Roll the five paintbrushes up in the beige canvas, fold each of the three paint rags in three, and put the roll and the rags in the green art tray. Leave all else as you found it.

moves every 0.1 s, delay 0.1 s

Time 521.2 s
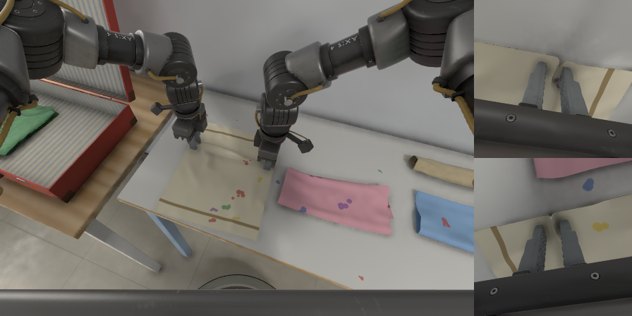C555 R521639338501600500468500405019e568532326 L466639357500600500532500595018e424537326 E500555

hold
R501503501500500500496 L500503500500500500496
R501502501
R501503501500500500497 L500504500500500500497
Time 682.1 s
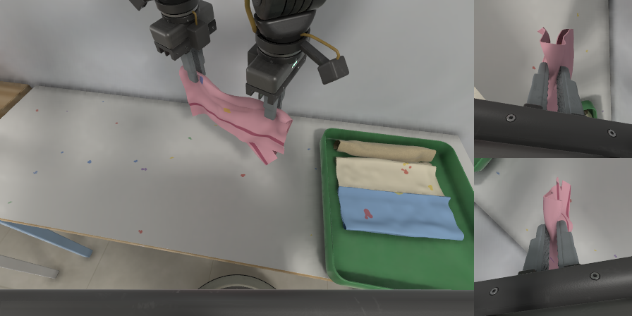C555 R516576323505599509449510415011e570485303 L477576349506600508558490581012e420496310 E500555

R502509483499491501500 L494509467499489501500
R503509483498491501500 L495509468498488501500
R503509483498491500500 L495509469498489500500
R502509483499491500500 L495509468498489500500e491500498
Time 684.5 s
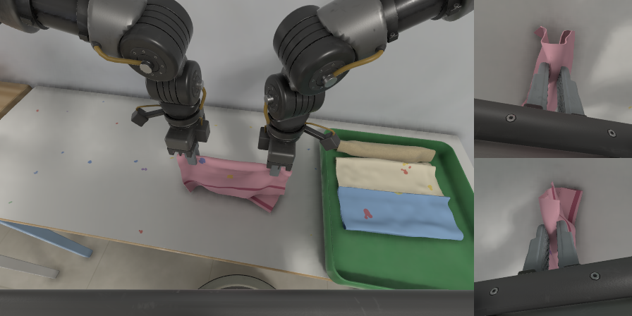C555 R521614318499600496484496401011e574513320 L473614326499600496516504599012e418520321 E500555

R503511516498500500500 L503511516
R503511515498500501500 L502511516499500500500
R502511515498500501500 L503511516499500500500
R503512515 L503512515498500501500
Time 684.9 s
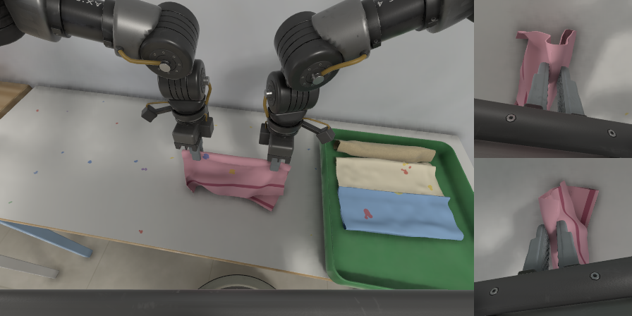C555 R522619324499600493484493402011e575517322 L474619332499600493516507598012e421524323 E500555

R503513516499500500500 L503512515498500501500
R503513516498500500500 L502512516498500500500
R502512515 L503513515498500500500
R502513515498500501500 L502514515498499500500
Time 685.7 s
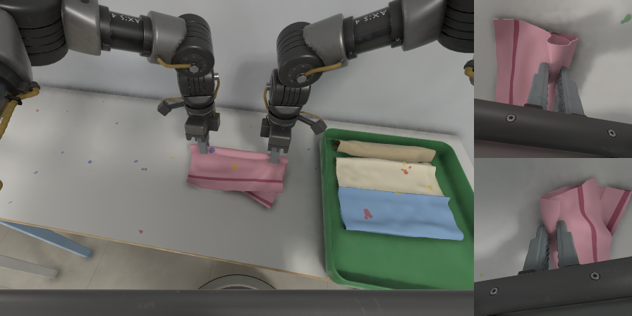C555 R524628336498599487484486402011e574526324 L476628343498599487516514598012e429531325 E500555

R502518514e492511503 L502519514
R502513509 L501514510
R501506505 L501506505
hold
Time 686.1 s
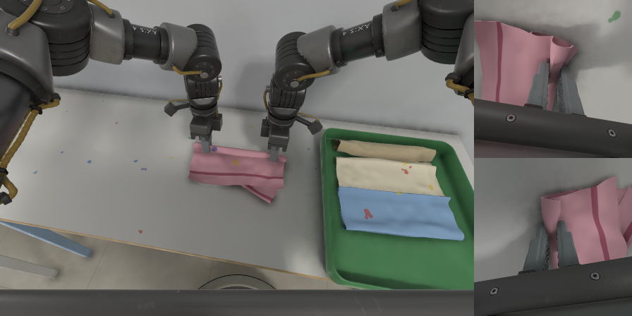C555 R525635341497599486484486402011e572530325 L476635349497599486516515598012e434536326 E500555

hold
L500500500
hold
hold
hold
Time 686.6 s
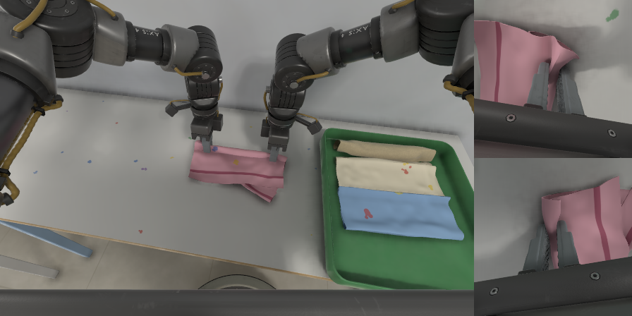C555 R525635342497599487484486402011e572531326 L477635349498599486516514598012e435537326 E500555

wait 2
R500500501 L500500502
R500500502500500500505 L500500503500500500510
R500500503 L500500503500500500504
R501500503500500500513 L500501503500500500512
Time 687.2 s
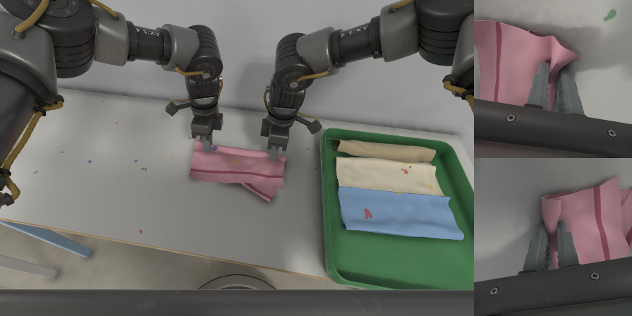C555 R525635342497599487484486402016e571531326 L477635350498599486516514598018e435537326 E500555

R501500503 L500500503
R501499504 L501500504500500500510
R501498507 L501497507
R501494510500500500506 L502494509501500500504
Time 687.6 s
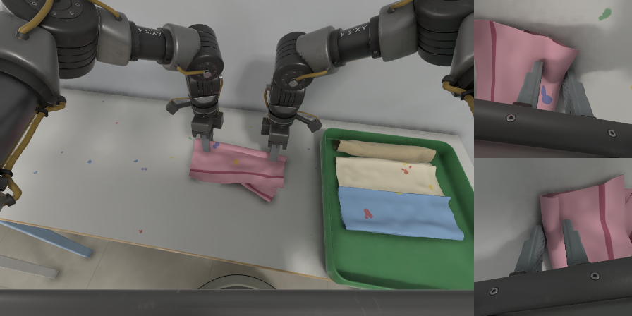C555 R525635344497599487484486402024e571531326 L477635352498599486516514598026e436537326 E500555

R501482508501500499500 L501482508502500499500
R501470504503500499505 L501471503503500499505
R501468492506500499500 L497468493505500499500
R502474482507500499505 L493474484507500499505
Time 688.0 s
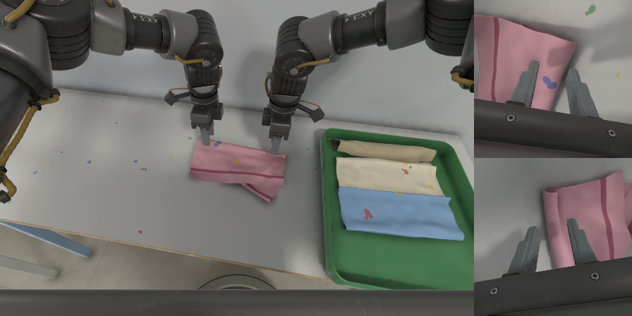C555 R526626345498600490484490402035e573524324 L477626353499599490516510598035e434531325 E500555

R502480476508500499500 L490479479508500499500
R501483476507500499500e508478492 L490483478508500499500
R500491475505500499500e504485495 L491491476505500499500e478487495
R500499472 L492500474
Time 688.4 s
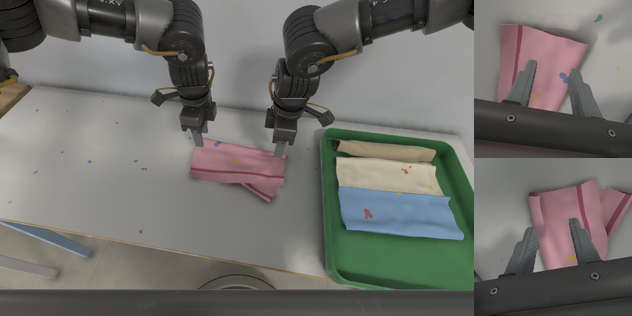C555 R526620336500600500484500401040e577517321 L474620345500600500516500599040e422524323 E500555

R499505471 L491505472
R499507473 L492506474
R499504482 L494504483
L497502492
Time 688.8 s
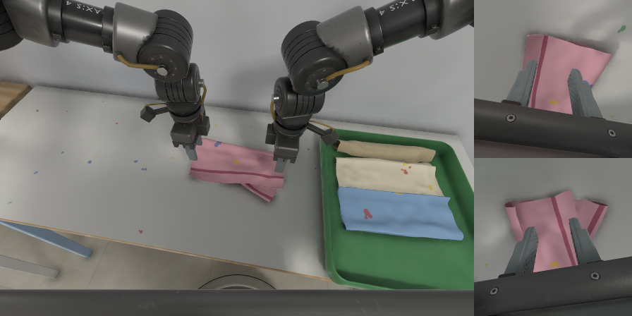C555 R526622326500600500484500401040e577518322 L471622335500600500516500599040e417525322 E500555

R500500499
hold
hold
hold
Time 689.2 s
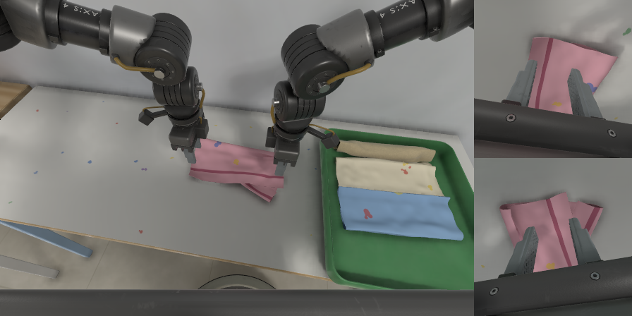C555 R526622326500600500484500401040e577518322 L470622335500600500516500599040e417525322 E500555

hold
R499500500
hold
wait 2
R501512500500500500496 L500513498500500500496
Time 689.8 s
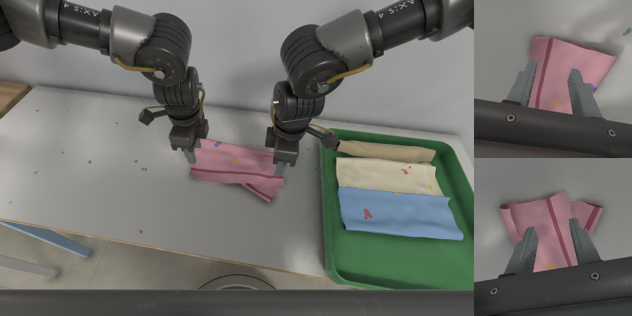C555 R526622326500600500484500401040e577518322 L470622335500600500516500599040e417525322 E500555

R502524500 L500525496
R502533499500500500496 L499534495
R501531500e495522506 L499532496
R501524499 L499524496
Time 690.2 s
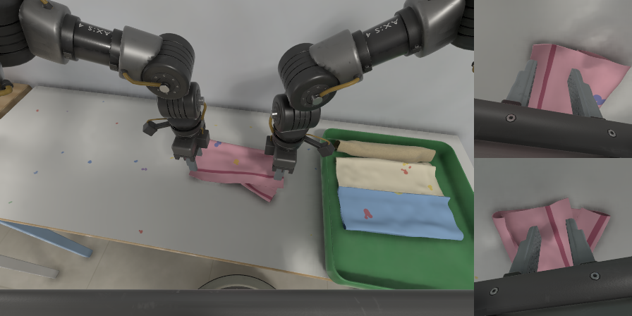C555 R526631326500600500484500401032e576524323 L470631333500600500516500599040e418531324 E500555

R501514500 L500514497500500500496
R500508500 L500508499
R500508500 L500508500e503504501
Le502500500
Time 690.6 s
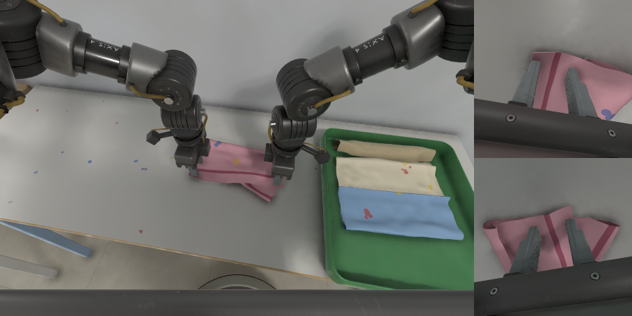C555 R526637326500600500484500401032e575530325 L470638333500600500516500599032e419537325 E500555

R500502500
L500500499
hold
hold
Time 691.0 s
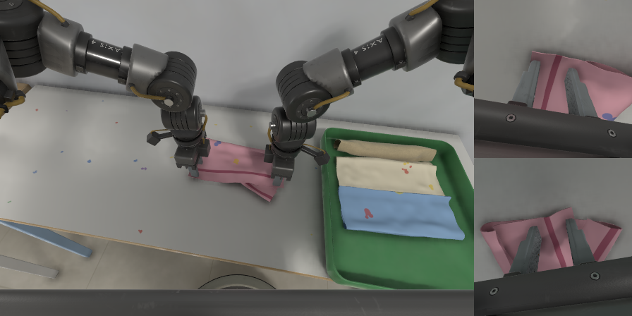C555 R527637326500600500484500401032e575530325 L470637333500600500516500599032e419536325 E500555

L500500500
hold
R500501499 L500501500
R500502499 L500503500
R500502500 L500504500
R500502500 L500503500
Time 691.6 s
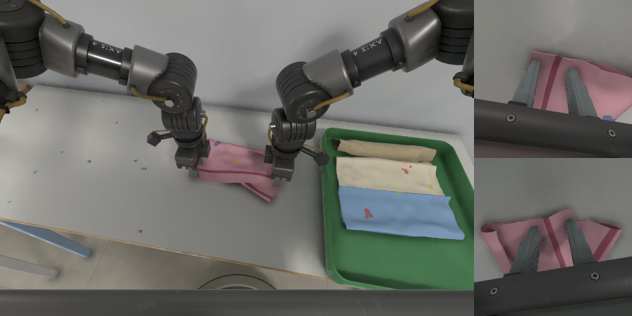C555 R527638326500600500484500401032e575530325 L470638333500600500516500599032e419536325 E500555

R500502500 L500503500
R500503500
hold
R500502500499500500495 L500503500500500500495
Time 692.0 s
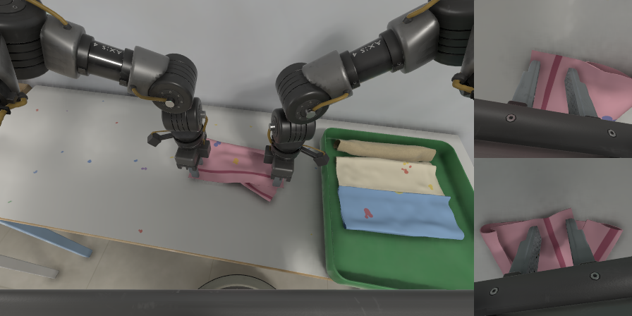C555 R526638326500600500484500401032e575531326 L470638333500600500516500599032e419537325 E500555

hold
hold
L500502500
R500503501500500500497 L500502500500500500497
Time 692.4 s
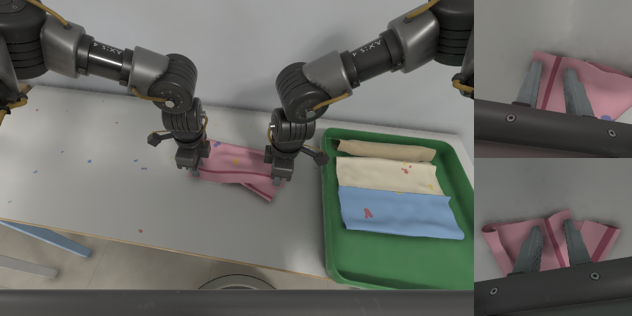C555 R526638326500600500484500401028e575531326 L470638333500600500516500599027e419537325 E500555

hold
R500502500 L500503500
hold
R500502500500500500496 L500503501500500500497
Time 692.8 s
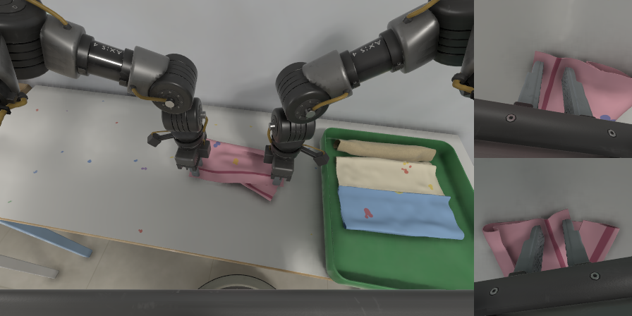C555 R526638326500600500484500401025e575531326 L470638333500600500516500599024e419537325 E500555

hold
hold
R500503501 L500502500
R500503501500501500497 L500502500500500500496
L500503501
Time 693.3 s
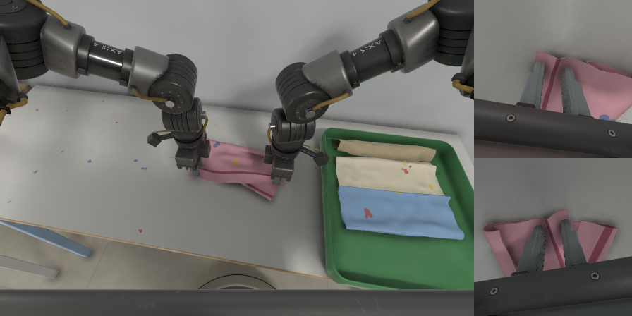C555 R526638326500600500484500401021e575531326 L470638333500600500516500599021e419537325 E500555

hold
R500502500
R500502500500500500496 L500503501500500500497
hold
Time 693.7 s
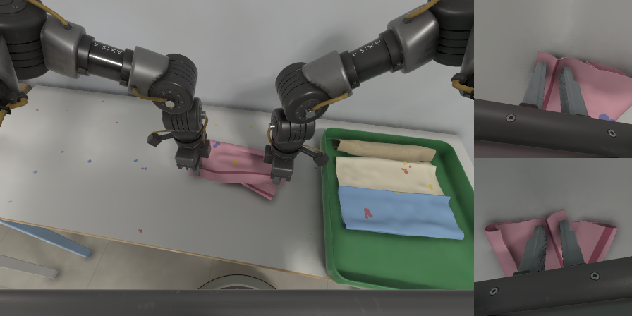C555 R526638326500600500483500401018e575531326 L470638333500600500516500599018e419537325 E500555

hold
R501503501
R501503501500500500497 L500502500500500500496
hold
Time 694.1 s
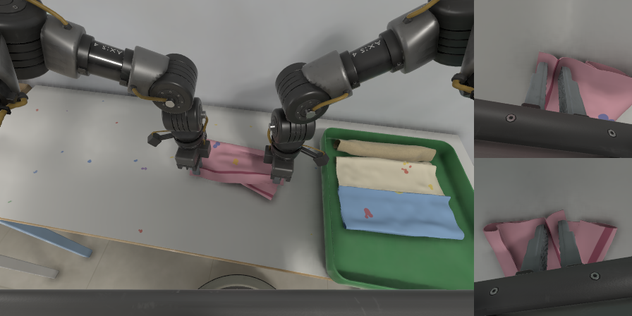C555 R526638326500600500484500401012e575531326 L470638333500600500516500599011e419537325 E500555

R500502500 L500503500
hold
R500503500500500500497 L499503501500500500497
hold
L499503501500500500503
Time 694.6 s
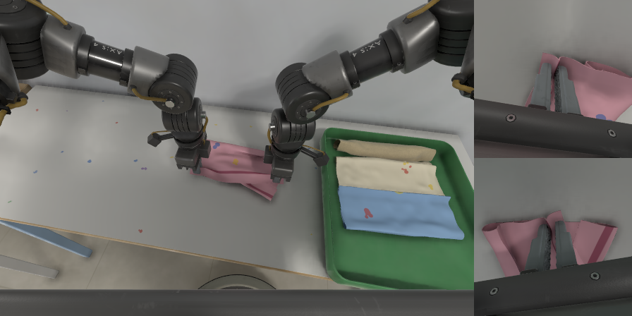C555 R526638326500600501484500401008e575531326 L470638333500600500516500599006e419537325 E500555

hold
R500502501499500500497 L500503500500500500495
L500503500500500500497
R501502500500500500505
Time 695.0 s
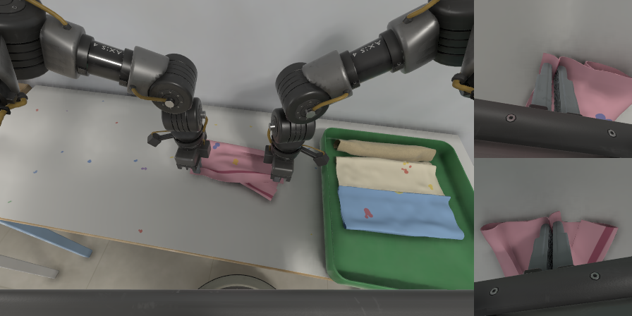C555 R526638326500600500484500401003e575531326 L470638333500600500516500599002e419537325 E500555

L499503501500500500506
R500503500
hold
R500502500500500500497 L500502500500500500497
L500503500
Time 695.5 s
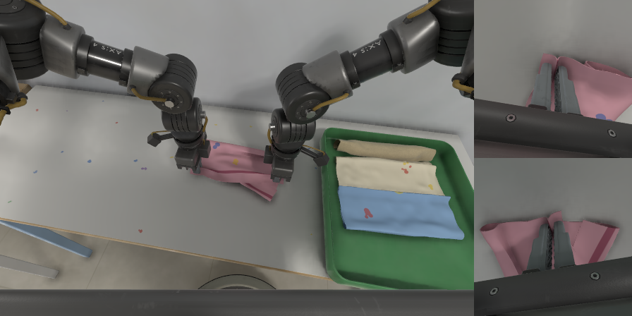C555 R526638326500600501484500401005e575531326 L470638333500600500516500599006e419537325 E500555

R500503500
R500503500499500500504 L499503500500500500504
R500503500499500500497 L499503500500500500497
hold
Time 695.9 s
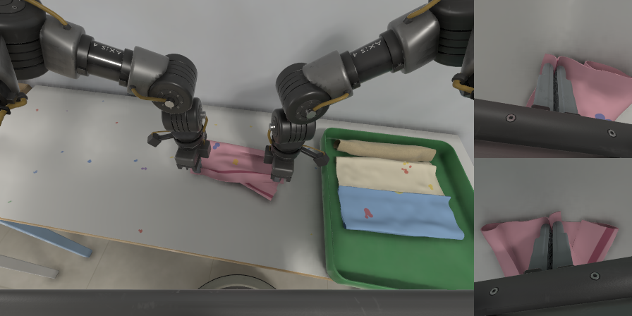C555 R526638326500600500484500401003e575531326 L470638333500600500516500599003e419537325 E500555

R500502500
R500502500500500500504 L499503500500500500504
hold
R500503500
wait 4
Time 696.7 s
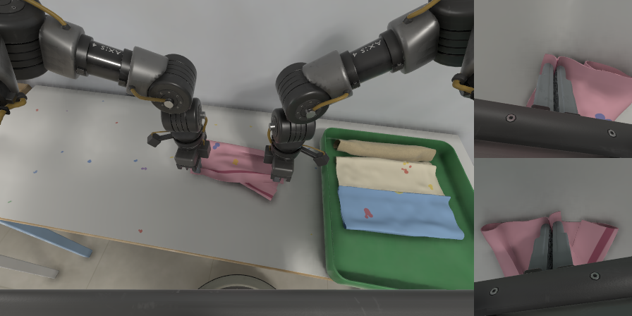C555 R526638326500600500484500401002e575531326 L470638333500600501516499599002e419537325 E500555

R501495502 L500496502499500501500
R501488503 L500488503
R502482504 L501482504
R502480503500500499500 L501479504
R501478506501500499500 L501477507501500500500
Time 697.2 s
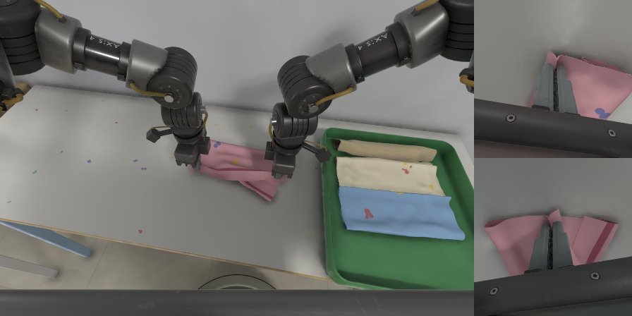C555 R527633327500600500484500401002e577526324 L470634334500600500516500599002e419532324 E500555

R501476510503500499500 L501475511502500500500
R501475511503500499500 L501475514503499499500
R502476510504500499500e500478494 L502476513504499499500
R501484507 L502484509
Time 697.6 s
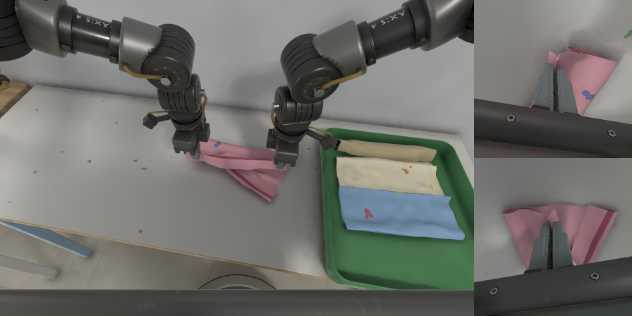C555 R527625330501600503484503401002e577521323 L471625337500600502516498599002e418528323 E500555

hold
hold
hold
hold
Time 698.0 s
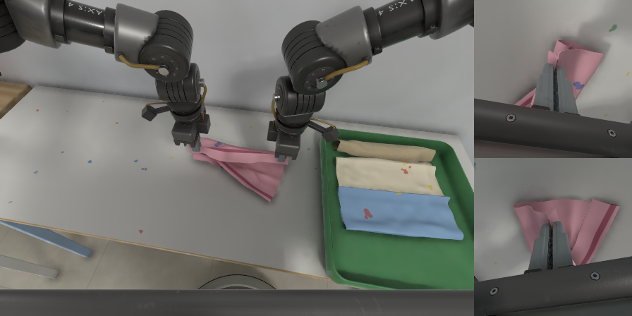C555 R528622332501600505484505401002e577518322 L471622340500600504516496599002e418525323 E500555

hold
R502485507501500500500 L501485508501500500500
R503471516502500500500 L502471518502500500500e502477494
R504461521503500500500 L504461524503500500500
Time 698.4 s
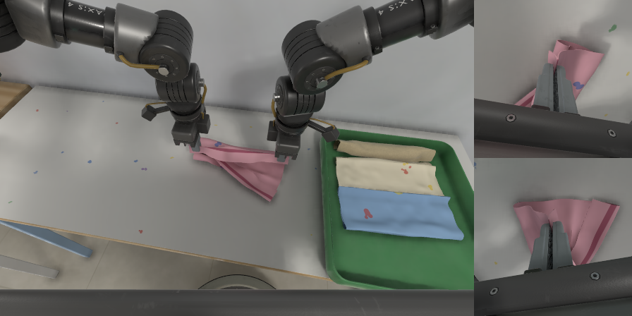C555 R528618333501600506484506401002e578514320 L472619342501600505516495599002e419521322 E500555

R504462519 L504462522503500500500
R504464518503500499500 L503464519503500499500
R503466517503500499500e501476488 L503466517503500499500
R502468515504500499500 L502468515503500499500
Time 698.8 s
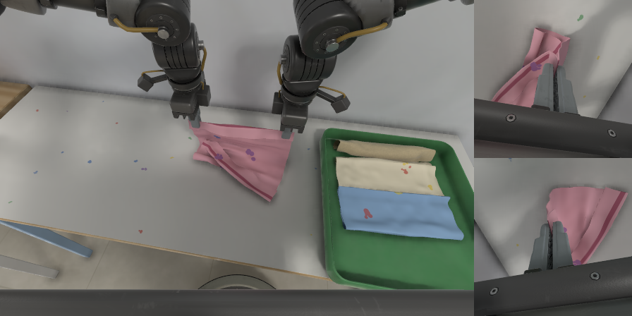C555 R529604341502600509484509402002e580505316 L472604350501600509516491598002e420513319 E500555

R502468514503500499500 L503468514504500500500
R502468513503500500500 L503468513504500500500
R503468514503500500500 L503468514503500500500
R503469514504500499500 L502468514503500499500
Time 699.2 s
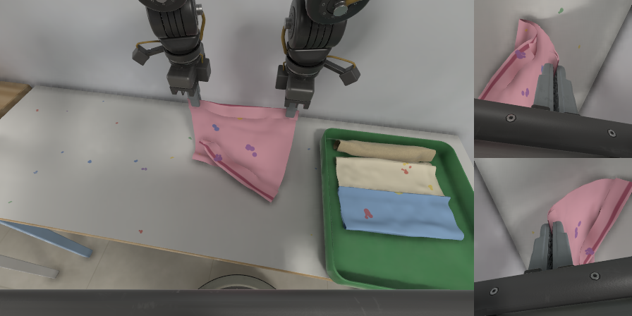C555 R530593346502599513484513402002e580499313 L474593355502599513516487598002e421507317 E500555

R502469514504500499500 L502468514503500499500
R501467515504500499500e495481488 L502467515504500499500e508481491
R502467515503500499500e495482488 L502467515504500500500e511481490
R503466516503500499500e494482488 L503466516504500500500e512482491
